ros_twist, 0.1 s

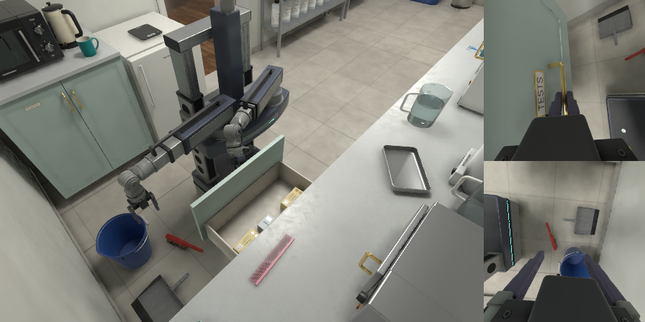R 101 -668 36, 0 0 -100, 0 -100 0, 80. L 302 -307 82, 48 -34 -81, -86 -1 -51, 10. Camera 866 -786 1072, -50 44 -75, 70 71 -5

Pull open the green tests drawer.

right_twist: {linear: {x: 0.000, y: 0.000, z: 0.000}, angular: {x: 0.00, y: 0.00, z: 0.00}}
right_gripper: {position: 0.080}
left_twist: {linear: {x: -0.037, y: -0.002, z: 0.000}, angular: {x: -0.03, y: 0.03, z: -0.02}}
left_gripper: {position: 0.000}
